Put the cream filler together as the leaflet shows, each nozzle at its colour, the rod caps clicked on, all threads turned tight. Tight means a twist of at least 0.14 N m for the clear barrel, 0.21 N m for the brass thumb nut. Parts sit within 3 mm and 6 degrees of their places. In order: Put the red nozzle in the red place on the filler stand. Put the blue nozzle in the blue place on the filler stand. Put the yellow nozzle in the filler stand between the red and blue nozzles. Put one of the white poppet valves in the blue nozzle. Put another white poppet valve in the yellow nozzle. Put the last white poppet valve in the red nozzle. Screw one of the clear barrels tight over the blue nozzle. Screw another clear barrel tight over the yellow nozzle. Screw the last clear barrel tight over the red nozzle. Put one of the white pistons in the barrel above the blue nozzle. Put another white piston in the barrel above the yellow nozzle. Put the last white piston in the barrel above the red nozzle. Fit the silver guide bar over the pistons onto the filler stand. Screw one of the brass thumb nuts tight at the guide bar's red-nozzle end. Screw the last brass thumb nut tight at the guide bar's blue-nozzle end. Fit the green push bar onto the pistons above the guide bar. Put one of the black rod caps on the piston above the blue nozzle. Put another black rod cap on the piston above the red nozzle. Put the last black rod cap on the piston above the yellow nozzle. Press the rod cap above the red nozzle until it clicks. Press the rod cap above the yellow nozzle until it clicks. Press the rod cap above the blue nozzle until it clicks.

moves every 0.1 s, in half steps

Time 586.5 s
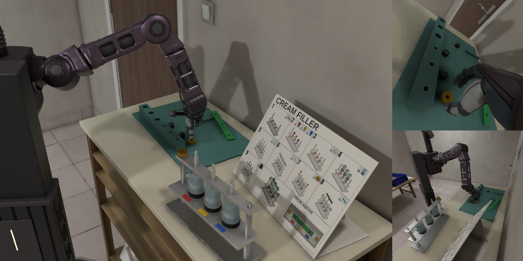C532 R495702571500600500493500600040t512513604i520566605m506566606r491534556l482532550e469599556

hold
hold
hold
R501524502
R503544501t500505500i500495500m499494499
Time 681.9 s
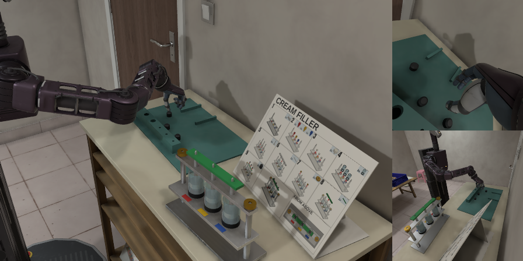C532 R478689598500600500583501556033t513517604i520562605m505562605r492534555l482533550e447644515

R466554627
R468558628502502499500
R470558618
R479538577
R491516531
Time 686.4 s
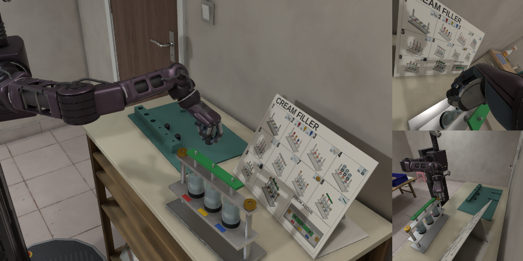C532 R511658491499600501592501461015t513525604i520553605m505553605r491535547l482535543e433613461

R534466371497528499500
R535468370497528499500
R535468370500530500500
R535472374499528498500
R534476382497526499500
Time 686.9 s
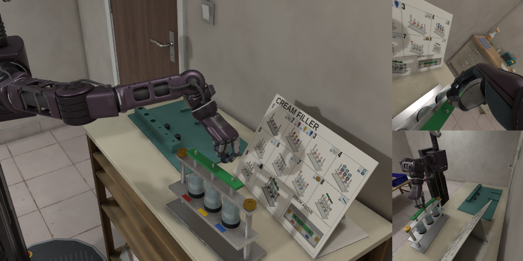C532 R520650459500600501580501440015t513525604i520553605m505553605r491535547l482535543e433613461

R529482399497522499500
R516490441497514499500
hold
hold
hold
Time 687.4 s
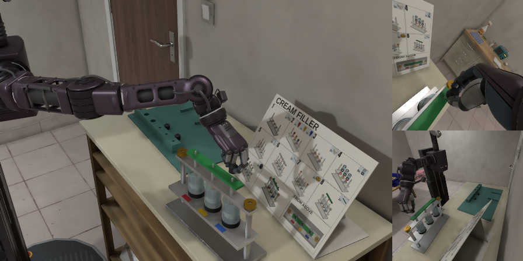C532 R523649448500600500575500434015t513525604i520553605m505553605r491535547l482535543e437613467

hold
hold
R498500501
R497504499
R496514500
R496522502
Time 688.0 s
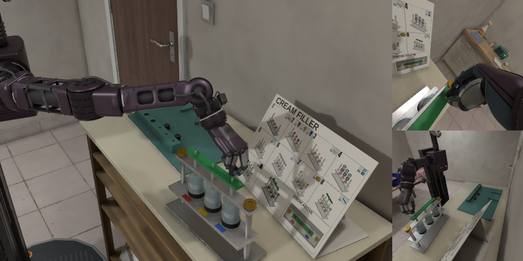C532 R523651447500600500575500434015t513525604i520553605m505553605r491535547l482535543e437614467

R496526502
R497524504
R496514502
hold
hold
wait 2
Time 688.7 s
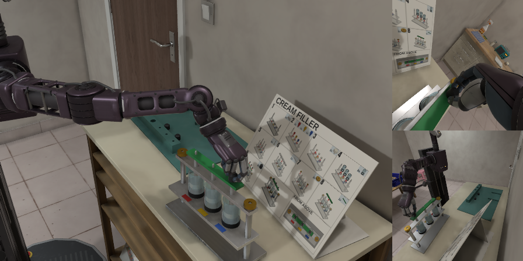C532 R523655448500600500575500434015t513525604i520553605m505552605r491535547l482535543e437616466

R496504502
R496506502t502511497i499494498m500495498r500501500
R496506502t501504499i500498499m500498499
Rt500499500i500501500m500501500r500499500
Rt500497500i500503500m500503500r500499500
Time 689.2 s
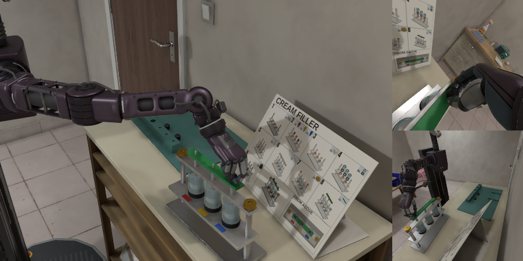C532 R523656448500600500575500434018t513524605i521554605m505554605r491535548l482535543e437616466

Rt500495500i500505500m500505500
Rt500494500i499506500m500507500r500500503l500499501
Rt500496500i500504500m500505500r500499503l500499504
Rt500499500m500502500r500501504
R495490504r500500505
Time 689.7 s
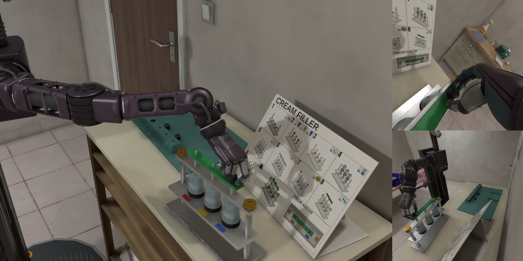C532 R523656448500600500575500434029t513519605i520560605m505560605r492534551l482534547e437617466

R494454516e495472504
R488420535t500498500i500501500m500502500r500499503l500500501
R475432572500498500500l500500501
R464476606500496500500r500500501l500500501e477478475
R459514624l500500501e481476483
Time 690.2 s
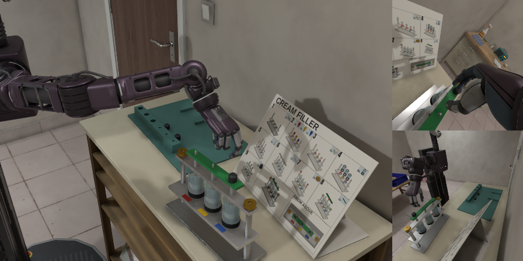C532 R518646463500600499576499435032t513517605i520561605m505562605r492534555l481534548e434609463

R460532625501496502500e492482497
R458542626e503482512
R459546624501496502500l501500501e510486520
R461548623e516490530
R461550623502496499500e523488542
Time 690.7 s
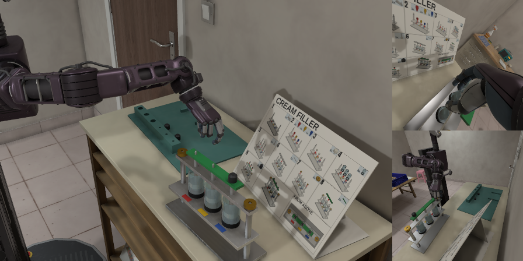C532 R509656493500600499578499437032t513517605i520561605m505562605r492534555l482534549e435605466

R461552623l500499501e525486552
R461550618501496502500
R461552618501496502500e532494571
R463554617e530494581
R463556617500496500500
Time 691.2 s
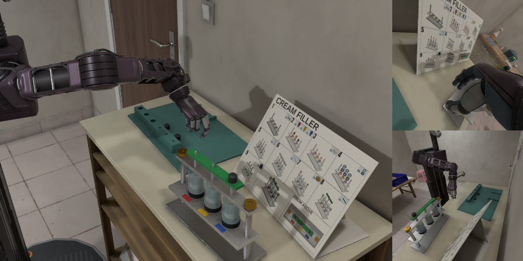C532 R500670522500600500580500439032t513517605i520561605m505562605r492534555l482533550e442603483

R461556618e528516591
R463556617500496500500e522510601
R464556615e517516605
R464558615500496500500e512530603
R462560616e506542601
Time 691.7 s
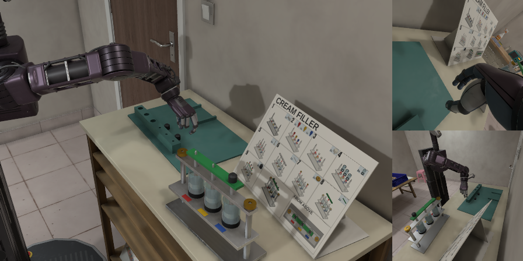C532 R491685551500600499581500442032t513517605i520561605m505562605r492534555l482533550e447607508

R462562616502496499500e500550602
R462562616502496499500e492554604
R465566612
R467562602500496500500
R477542568
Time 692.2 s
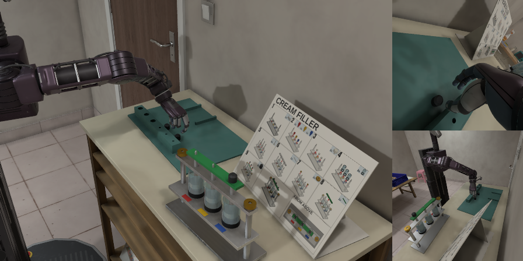C532 R483701578499600499583500444032t513517605i520561605m505562605r492534555l482533550e445622533

R490516529
hold
R496498497502500499500
hold
hold
hold
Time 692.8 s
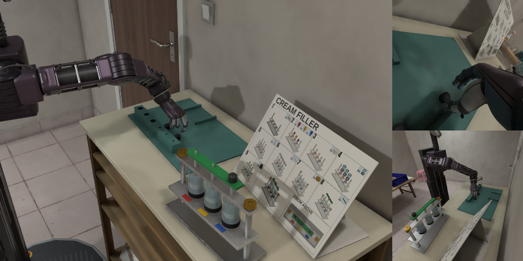C532 R482701579500600500583500444032t513517605i520561605m505562605r492534555l482533550e444624536

R498522501
R498542501t500504500i500497500m500496500
R496546502t500505499m500498499
R496528502t500505500i500495500m500496500
R498512501t500504500i500495500m500495500
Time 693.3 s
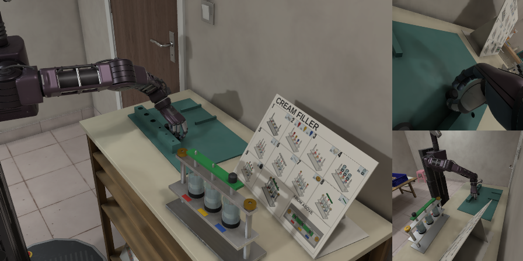C532 R482709580500600500583500444025t513521604i520558605m505559605r492534555l482533550e443630538

Ri500495500
Rt499504500i500494500m500495500
Ri499494500m500495500
Rt500499500i499499500m500495500
Rt501504499i499498499m500499499
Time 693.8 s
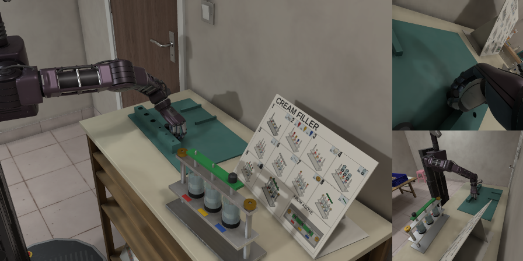C532 R482709580500600500583500444018t512522605i520552606m505553606r492534555l482533550e443630538

Rt502511497i499496498m500498498r500500498l501500498
Rt501516496i499494498m500497498
Rt501511497r500500497
R498490496l501500498
R502448481t501510497i499493498m499495498r500500498
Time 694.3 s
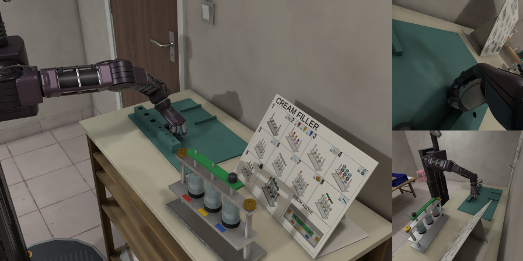C532 R482709580500600500583500444016t513525604i520552605m506553605r492534553l483533548e443630537

R508404461500502500500r500500498l500500498e518418454
R514384436t501512497m500494498r500500498l500500498e518400427
R518392414500502500500t501513496i499492498m500494498r500500498e512402414
R523406396498504501500t501514496r500500498l500500498e503408410
R526416388498504501500r500500498e496420404
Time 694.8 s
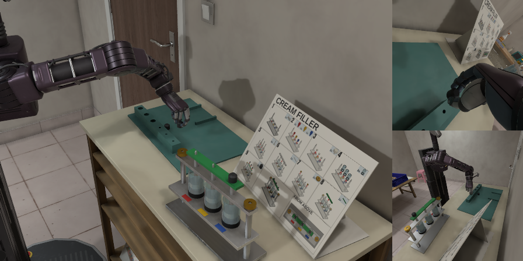C532 R487685563500600500582500443015t513525604i520552606m505553605r492534550l482533545e446608520

R528426382498504501500r500501498l500501498e490436396
R526432379500504500500e486452392
R527438376500504500500e481464391
R529442375500504500500e476472394
R529446375498504501500r500501499l500501500e472482400
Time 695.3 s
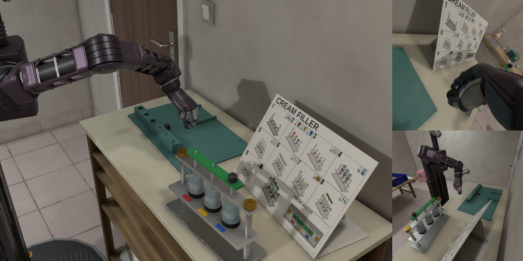C532 R494668532500600500580500440015t512525604i520552606m505553605r492534548l482534543e442596493

R529450375498504501500e469496402
R530452373500506500500
R531454370500506500500
R530458368
R532460367497504499500e466510434
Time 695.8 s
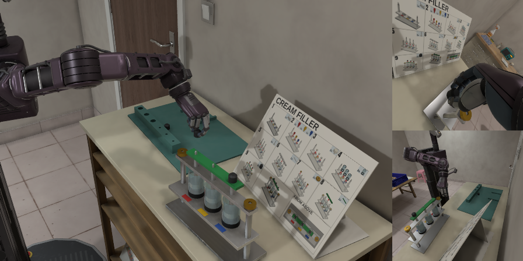C532 R503657500499600501578501437015t512525604i520552606m505553605r492535547l482535543e434597470

R532462367499504498500e468514442
R532464367499506498500e475522452
R530472368e481536456
R528478373497504499500
R518488416
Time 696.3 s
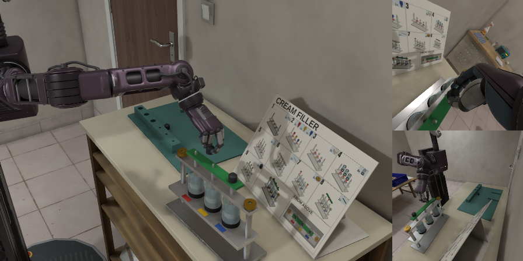C532 R511649467500600500576500435015t512525604i520552606m505553605r492535547l482535543e428603459

hold
hold
hold
R499498503m500493497r499501499l500501499
hold
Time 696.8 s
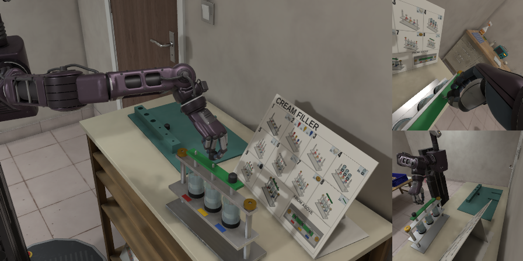C532 R512649462500600499575500434014t512525604i520551606m505553605r492535547l482535543e428603458

hold
R499500503
R501504502
R499514503e503516496
R498524501e501522493
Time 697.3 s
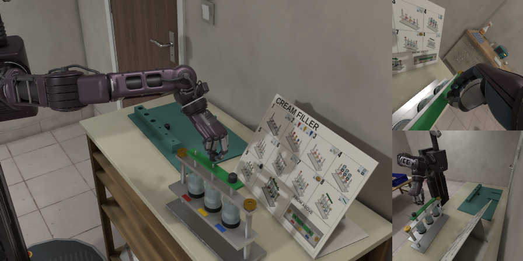C532 R512650462500600500575500434014t512525604i520551606m505553605r491536547l481536542e429604458

R496528500
R496524502
R497514504
hold
hold
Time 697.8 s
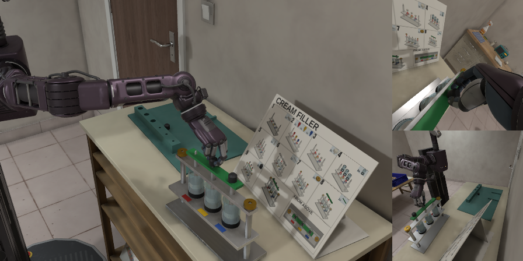C532 R512654463501600499575499434014t512525604i520551605m505553605r491536547l481536542e429607458

hold
hold
R498506501
R500504500
R498502501
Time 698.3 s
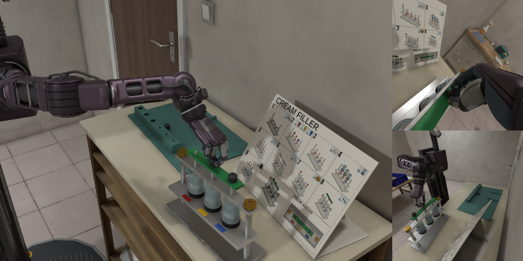C532 R512654462500600500575499434014t512525604i520551605m505553605r491536547l481536542e429607458

R498500501
R497498504
R495500504
R496498506
R500496504
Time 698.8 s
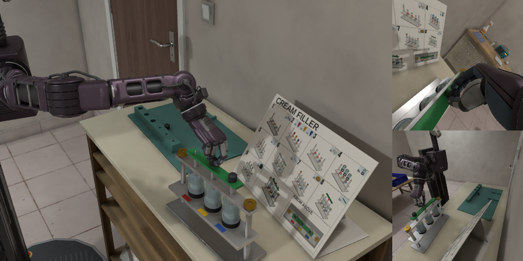C532 R512654463500600499575499434014t512525604i520551605m505554605r491536547l481536542e428607457

R501498502
R502496499
R499494498
hold
R498500501
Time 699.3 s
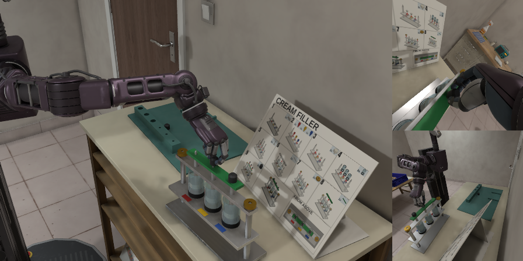C532 R513653462500600500575500434014t512525604i520551605m505553605r491536547l481536542e429606458

hold
R498502501
R496502502
R496502502
R496502502
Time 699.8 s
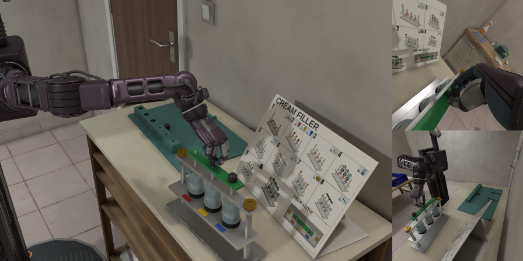C532 R513654462500600499575500434014t512525604i520551605m505553605r491536547l481536542e429607458

hold
hold
hold
R497498499
hold
R496498500
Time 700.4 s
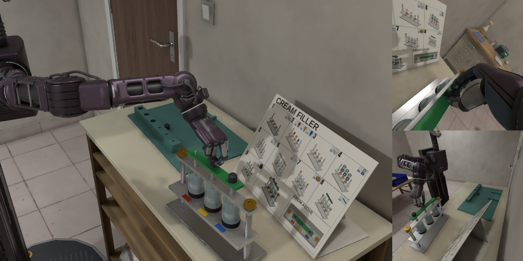C532 R512654462500600500575500434014t512525604i520551605m505553605r491536547l481536542e429607458

R494496501
hold
R495498503
R497500504
R499502503
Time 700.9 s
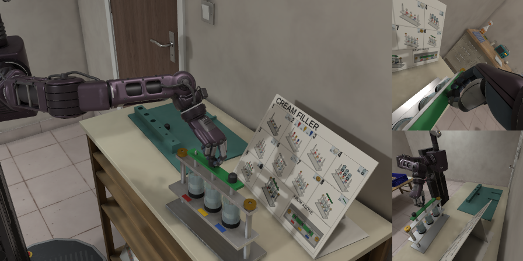C532 R512654462500600500575500434014t512525604i520551605m505553605r491536547l481536542e428607457

R499502503
hold
R498502501
R498500501
R499498503
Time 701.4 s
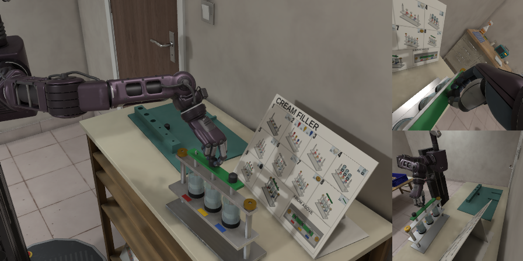C532 R512654462500600499575500434014t512525604i520551605m505553605r491536547l481536542e428607457

R497498504
R497496504
R496496506
R498498505
R497500504
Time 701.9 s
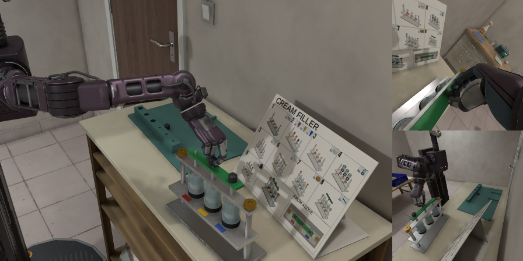C532 R512653463500600500575500434014t512525604i520551605m505553605r491536547l481536542e428607457

R498502501
hold
R498502501
hold
R496502502
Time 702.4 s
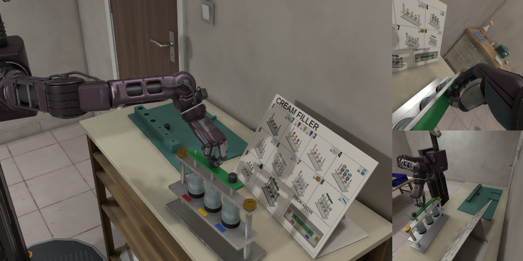C532 R512654463500600500575500434014t512525604i520551605m505553605r491536547l481536542e428607457

hold
R496502502
hold
R497502504
hold
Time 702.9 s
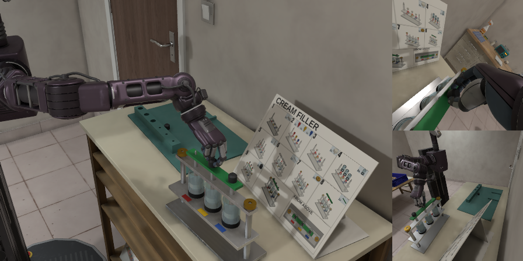C532 R512655463500600500575500434014t512525604i520551605m505553605r491536547l481536542e428607457

R498502501
R498502501
hold
R496500502
R496502502
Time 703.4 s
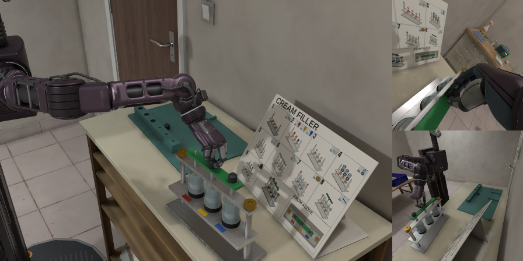C532 R512656463500600500575500434014t512525604i520551605m505553605r491536547l481536542e428608457

hold
R498502501
R498504501
hold
hold
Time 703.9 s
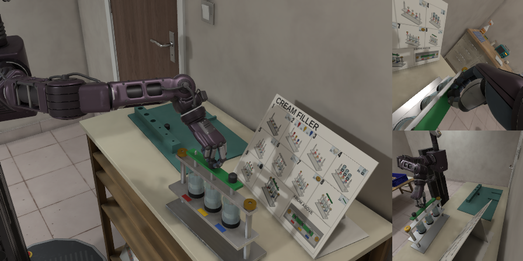C532 R512656463500600499575499434014t512525604i520551605m505553605r491536547l481536542e428608457

R498502501
R498502501497500499500
hold
R498500501500500500500
R498500501503500501500
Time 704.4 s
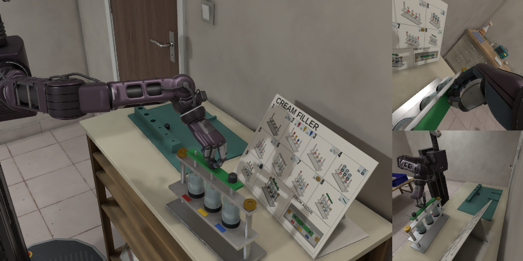C532 R512656463501600499575499434014t513525604i520551605m505553605r491536547l481536542e428608457

hold
hold
hold
Rt500508498i499495498m500495498
R499492503t500502500i500499500m500499500
R496452506501500502500t500499500i500502500m500502500
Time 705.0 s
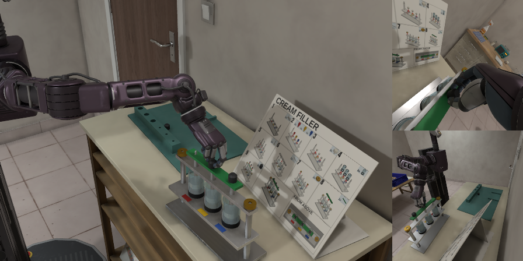C532 R512655463500600499575500434016t512524605i521551606m505554605r491536547l481536542e428608457

R493416519i500501500m500501500
R482440560t500498500i500503500m500503500
R468496600500498500500t500496500i500506500m500504500e503484512
R461538623500496500500t500492500i499511500m500508500r500500501l500498502e510492515
R461548627500496500500t500495500i499508500m500505500r500498505l501498505e519494526
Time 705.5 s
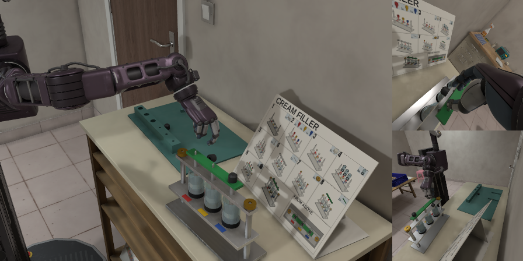C532 R506650482500600500577500436029t512518604i520560606m505561605r491536547l481535543e429603460

R463550626r500499504l500499503e527496538
R461550627500496500500r500499506l501499505e532494549
R460550625r500499504e533480564
R460552625501496502500r500499504e534478577
R461550627i500499500r500500502e534476590
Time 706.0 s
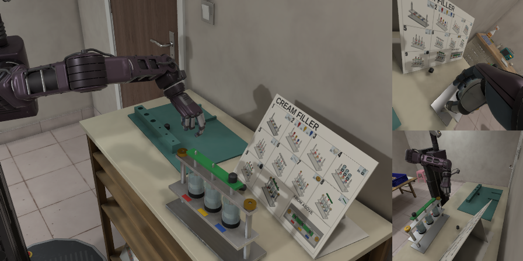C532 R497663513500600499578500438033t512517604i520562606m505562605r491534554l482533549e437599474

R460552625501496502500l500500501e533486597
R462550625r500500501e532500600
R461552623502496499500e526500610
R462550625502496499500e520506615
R462552625e515520615
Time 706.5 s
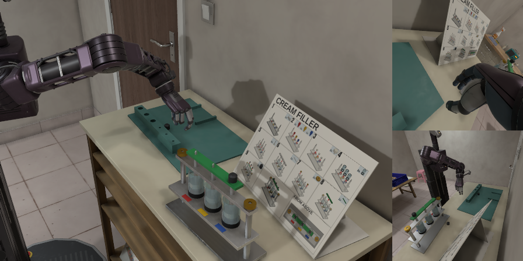C532 R488676544500600500580500440032t512517604i520561606m505562605r491534556l482533550e444598500

R462552625500496500500e511534615
R461552623e501534613
R461552623500496500500e494544616
R461552623e486552609
R462554625502496499500e477560609
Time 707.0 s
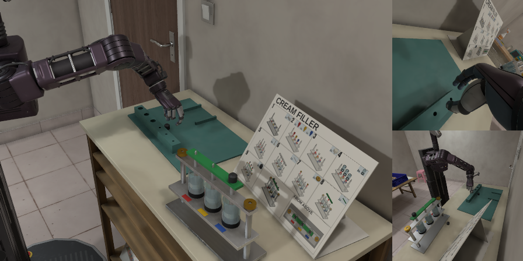C532 R479689574500600499581500442032t512517604i520561606m505562605r491534556l482533550e444608529

R462554625502496499500e473582602
R462558620e464596597
R464558610500498500500
R475538572
R488514530501498497500
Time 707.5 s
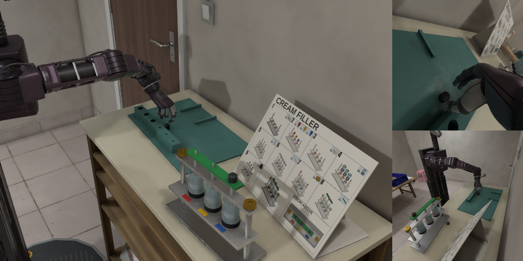C532 R471702599499600499582500443032t512517604i520561606m505562605r491534556l482533550e434628552

R499500503
hold
hold
hold
R498520501
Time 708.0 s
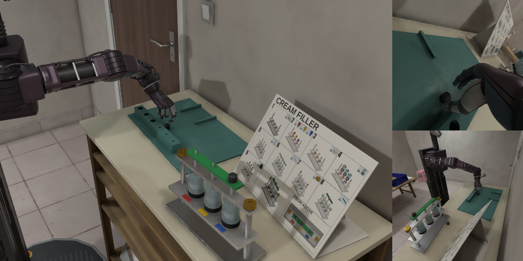C532 R471702599500600500583500444032t512517604i520561606m505562605r491534556l482533550e434629553

R498542501t501504500i500497500m501496500
R498544501t501505499i500497499m500498499r500500499e493546503
R498530501t500504500i500495500m500496500r501500500e496536500
Rt500504500i500495500m500495500r501500500
Rm500496500r500500501
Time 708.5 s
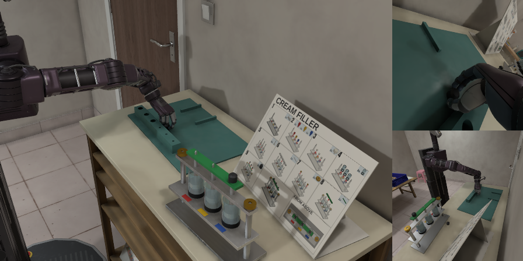C532 R471709599500600500583500444021t513522604i520556605m505556605r492534555l482533550e433636553

Rt500503500i500495500m500495500r499500500
Rt500504500i500495500m500495500
Rt500499500i500494500
Rt500502499i500498499m500500499
Rt501509498i500497499m500498499r500500499l500500499
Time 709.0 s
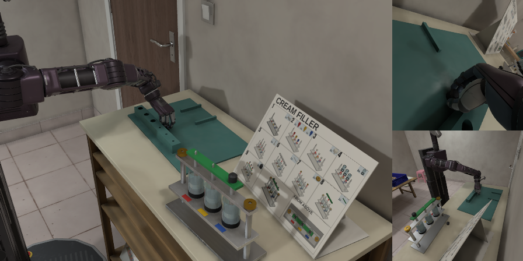C532 R471709599500600500583500444018t512522604i520552606m505553605r491534555l482533550e433636553

Rt502516496i499496498m500497498r500500497l501500498
Rt502516496i499494498m500494498
R499492498i498492497m500493497l501500498
R503454483t501514496i498491497r500500498l501500498e519448480
R507414463r500500498
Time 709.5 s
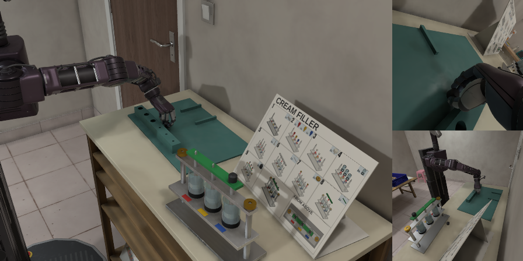C532 R472704597500600500583500444015t513525604i520552605m505553605r491534552l483533547e434633552

R515398433500502500500r500500498l500500498e541388438
R519408411e536388423
R524420393501504502500r500500498l500500498e527390414
R523430387
R526434383498506501500
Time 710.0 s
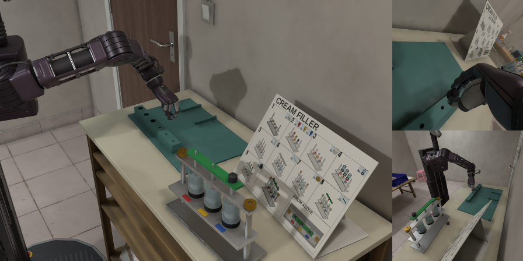C532 R477684574500600501582500443015t513525604i520552605m505553605r492533550l482533545e442607533

R525438381r500501498l500501499e506432402
R527442381498504501500e495430407
R525446381498504501500e489438403
R525448381500504500500e488456397
R525450381500504500500e483468395
